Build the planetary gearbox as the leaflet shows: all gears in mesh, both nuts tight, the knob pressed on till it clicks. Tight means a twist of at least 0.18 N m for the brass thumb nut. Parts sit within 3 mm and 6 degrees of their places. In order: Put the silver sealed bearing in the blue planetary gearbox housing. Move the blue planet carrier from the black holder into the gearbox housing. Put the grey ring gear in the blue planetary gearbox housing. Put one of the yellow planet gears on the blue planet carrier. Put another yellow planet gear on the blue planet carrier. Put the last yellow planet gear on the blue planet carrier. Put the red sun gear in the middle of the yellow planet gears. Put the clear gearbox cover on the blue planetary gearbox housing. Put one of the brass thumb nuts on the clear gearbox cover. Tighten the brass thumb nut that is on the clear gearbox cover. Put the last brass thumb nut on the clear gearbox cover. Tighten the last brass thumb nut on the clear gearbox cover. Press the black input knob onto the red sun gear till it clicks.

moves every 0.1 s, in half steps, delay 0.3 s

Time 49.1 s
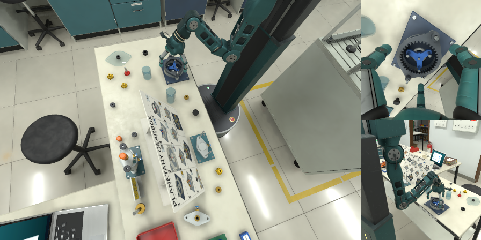C567 R504676412499600500596501529135t500424652i565538653m434538652e574657415

R500492500
hold
hold
hold
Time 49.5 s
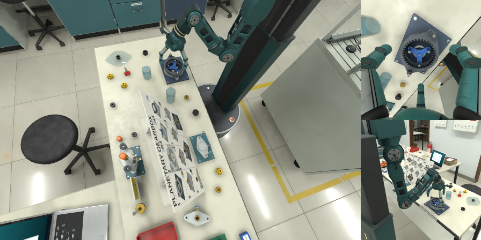C567 R504672412500600500596500529135t500424652i565538653m434538652e571657415

R500494494500498500500t500507500i495497500m505497500
R502486485500494503500t500512500i491495500m510494500
R505482466498486504500t500512500i490494500m510494500
R509482449498480507500i490494500m510494500
R510484433497472511500t500504500i490494500m510494500
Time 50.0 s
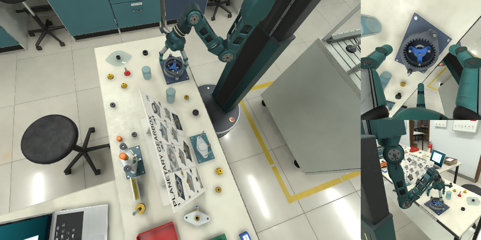C567 R504670411499600500595501531123t500431652i561535653m439535653e570657415

R507486421495468515500t500504500i490494500m510494500
R503488417495466518500t500506500i490494500m510494500
R501490414493468519500t500508500i490494500m510494500
R503492407491466516500t500509500i490494500m510494500
